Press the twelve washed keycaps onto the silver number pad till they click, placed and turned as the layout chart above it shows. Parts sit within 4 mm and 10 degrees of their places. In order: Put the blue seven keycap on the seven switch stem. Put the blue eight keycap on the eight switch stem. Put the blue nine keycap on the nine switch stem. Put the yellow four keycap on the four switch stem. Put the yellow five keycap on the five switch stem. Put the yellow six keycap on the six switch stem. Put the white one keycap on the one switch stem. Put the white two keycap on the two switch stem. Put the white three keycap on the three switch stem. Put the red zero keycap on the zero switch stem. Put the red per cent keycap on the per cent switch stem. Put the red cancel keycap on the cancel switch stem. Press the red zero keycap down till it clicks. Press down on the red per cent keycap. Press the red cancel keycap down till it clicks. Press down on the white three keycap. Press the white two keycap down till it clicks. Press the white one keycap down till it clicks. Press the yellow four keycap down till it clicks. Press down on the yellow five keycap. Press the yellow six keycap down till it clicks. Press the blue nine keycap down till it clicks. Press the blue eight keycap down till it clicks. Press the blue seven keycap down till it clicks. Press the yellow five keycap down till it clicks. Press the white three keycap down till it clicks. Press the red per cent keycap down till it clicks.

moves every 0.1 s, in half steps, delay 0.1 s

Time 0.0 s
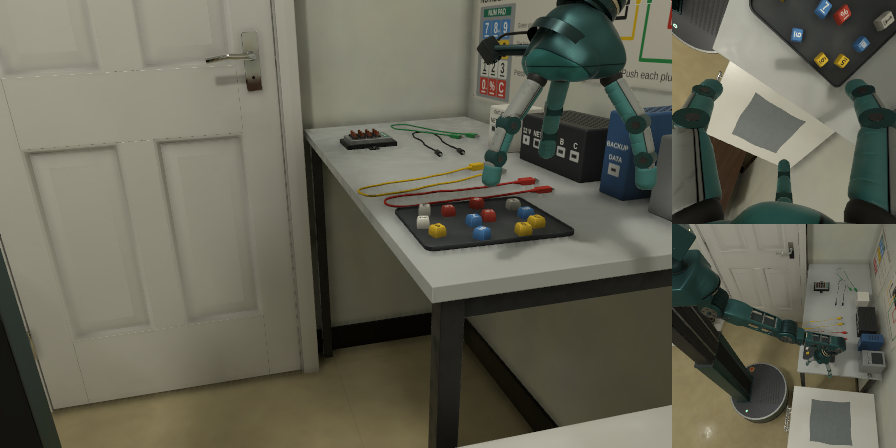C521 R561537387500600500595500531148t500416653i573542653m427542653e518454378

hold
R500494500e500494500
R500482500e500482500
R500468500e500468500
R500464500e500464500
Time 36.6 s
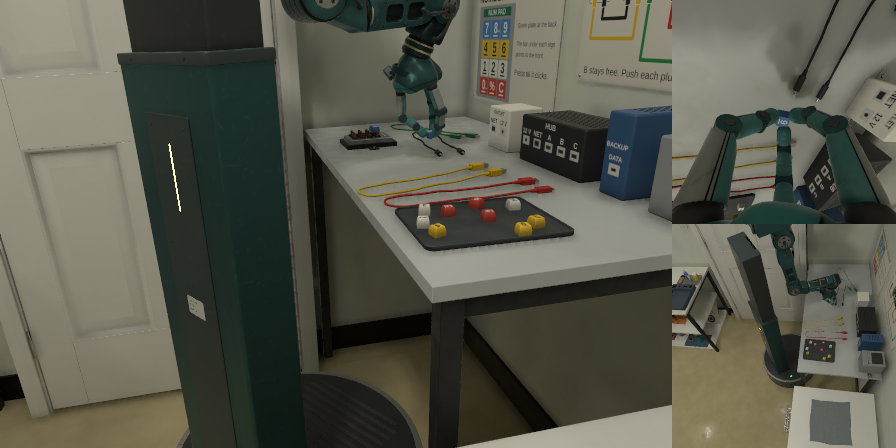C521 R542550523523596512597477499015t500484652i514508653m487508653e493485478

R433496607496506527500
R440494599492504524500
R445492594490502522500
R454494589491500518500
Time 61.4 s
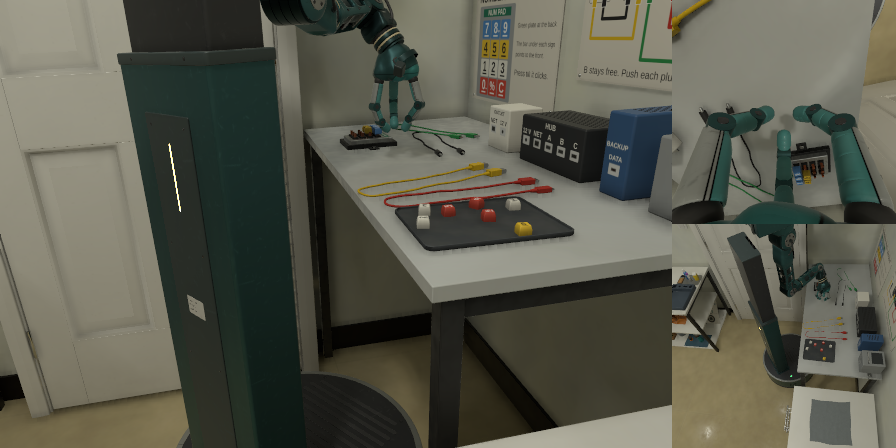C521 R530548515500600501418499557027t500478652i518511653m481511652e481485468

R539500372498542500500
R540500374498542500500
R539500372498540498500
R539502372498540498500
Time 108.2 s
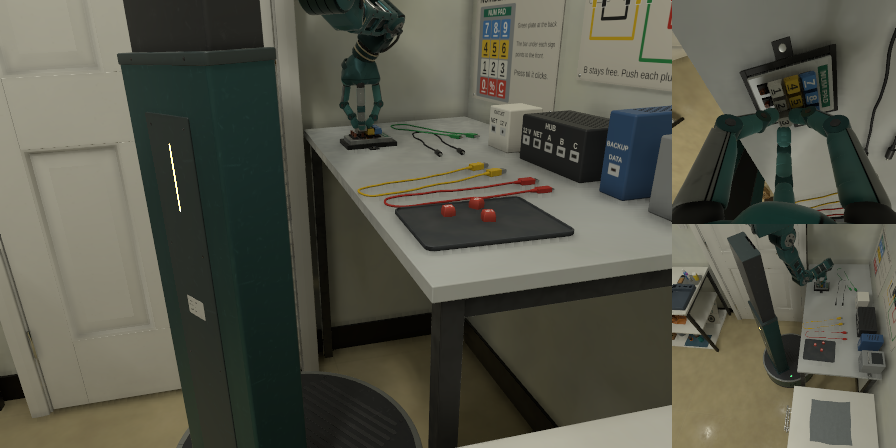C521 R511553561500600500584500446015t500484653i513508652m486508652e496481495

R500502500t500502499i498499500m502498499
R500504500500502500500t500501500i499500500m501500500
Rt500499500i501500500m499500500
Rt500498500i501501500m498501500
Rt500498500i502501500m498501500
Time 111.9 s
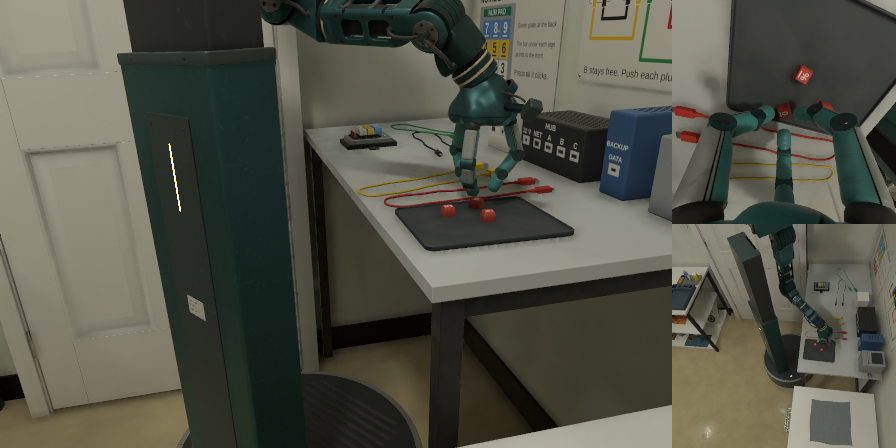C521 R552556437500600500400500504027t500478653i519511652m482511653e481485473

R500500500
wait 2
R500514500
R500526500500498500500t500504500i498499501m503498500
R500528500t500506500i496498501m505497500
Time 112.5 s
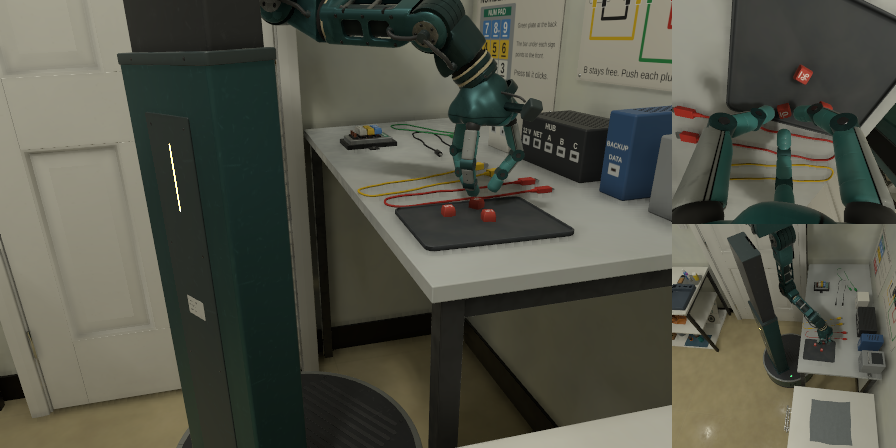C521 R552558437500600500400500503027t500478653i519511652m482511653e481485473

R500520500t500506500i496498500
R500512500t500506500i495497500m505497500
Rt500506500i494497500m505497500
Rt500501500i495497500m501500500
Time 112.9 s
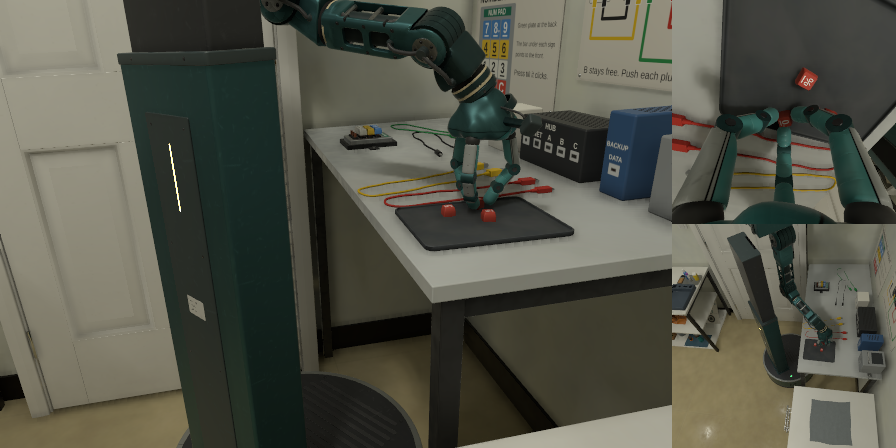C521 R552562437500600500400500503016t500484653i515509653m486508653e482485472

Rt500502499i498499499m503498499
Rt500506497i495497497m507496496
hold
Rt500505498i497498498m505497498
Rt500501500i499499500m501499500
Rt500499500i501500500m499501500
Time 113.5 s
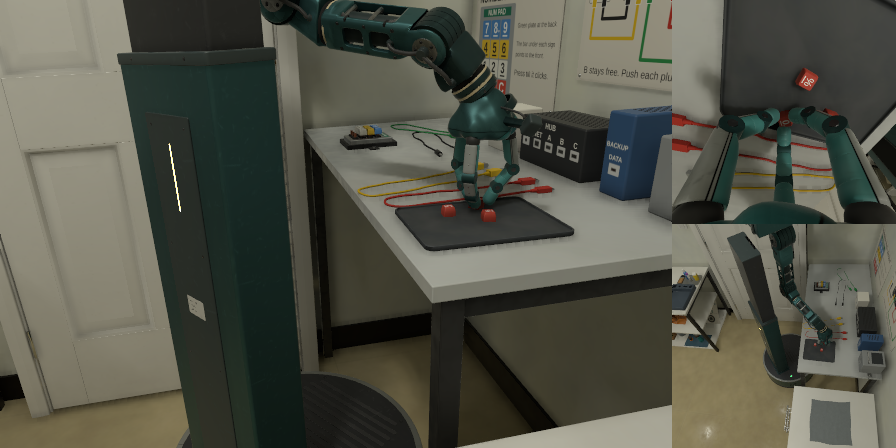C521 R552562437500600500400500503016t500484654i514508653m485508653e482485472

Rt500498500i501501500m498501500
Rt500497500i502501500m498501500
Rt500497500i503502500m497502500
Rt500494500i505503500m495503500
Rt500495499m496502499
Rt500497499
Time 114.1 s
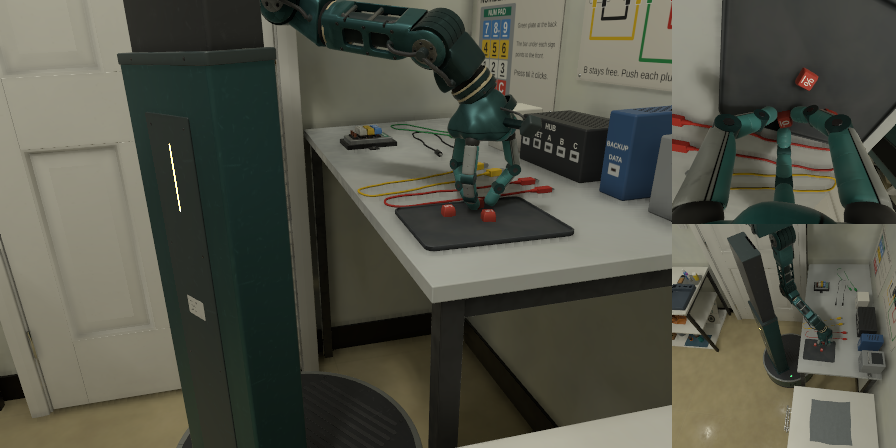C521 R552562437500600500400500503024t500479653i518510653m482510653e482485472

hold
Rt500501500
R500494500i500500499m500500501
R500486500m501500500
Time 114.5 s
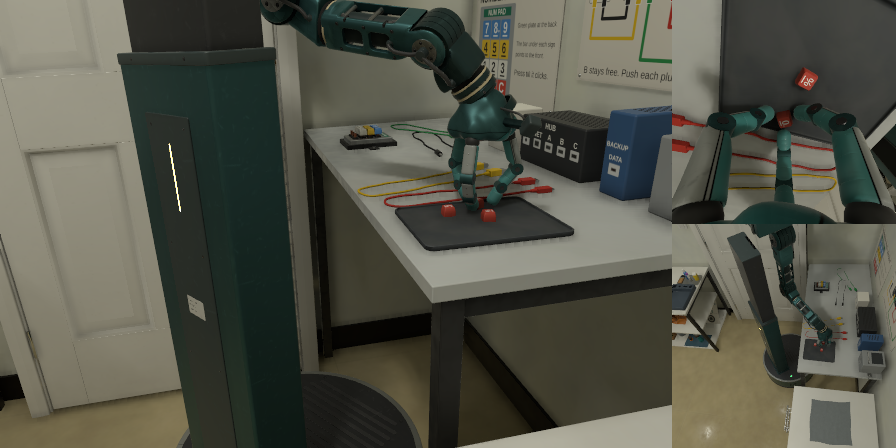C521 R552562437500600500400500503028t500478653i519511653m480511653e482485472

R500480500
R500478500
R500480500
R500486500
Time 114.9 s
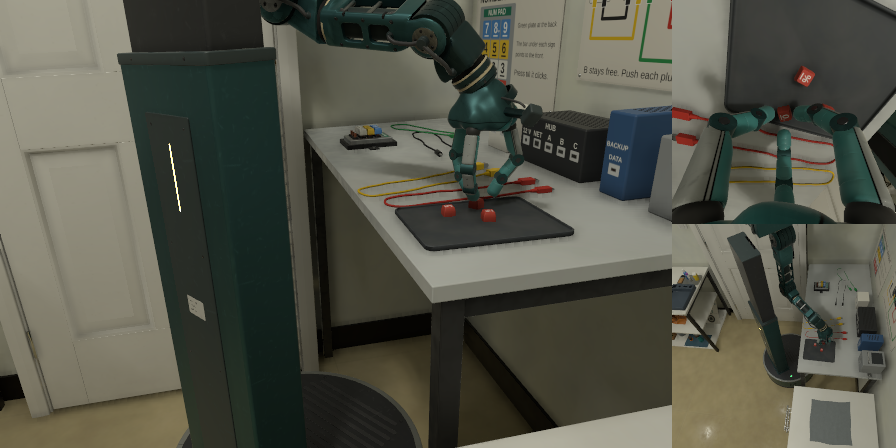C521 R552557437500600500400500503027t500478653i519511652m481511652e481485473

R500492500
hold
hold
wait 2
R500514500
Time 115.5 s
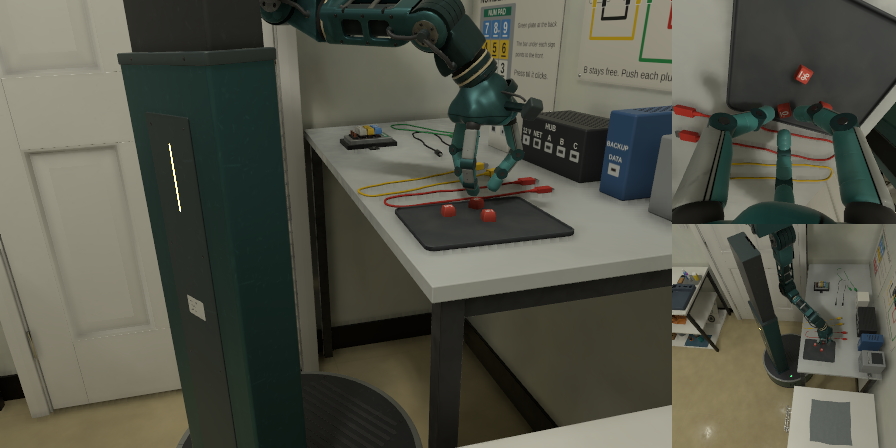C521 R552556437500600500400500503027t500478653i519511652m481511652e481485473

R500528500500502500500t500503500i498499500m502499500
R500530500t500506500i496498500m504498500
R500520500
R500510500t500506500i496498500m504498500
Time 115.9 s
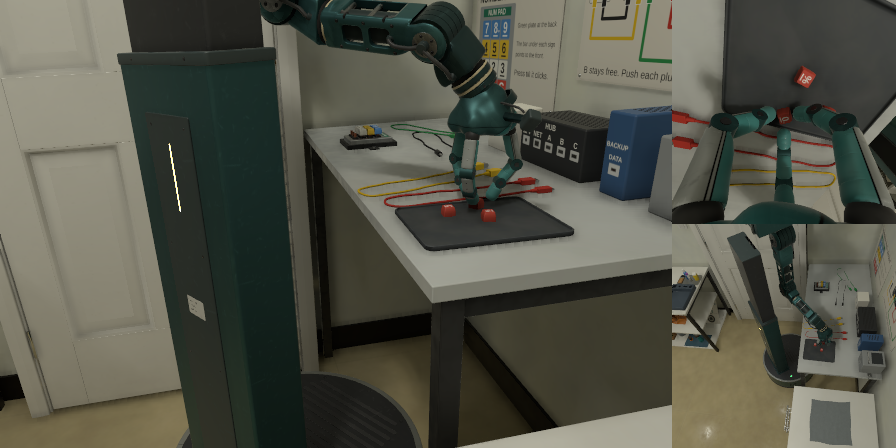C521 R552561437500600500400500504021t500482653i517510652m483510652e482485472

Rt500506500i496498500m504497500
Rt500501500i496498500m501500500
Rt500502499i498499499m503498499
Rt500504497i496498497m505497497
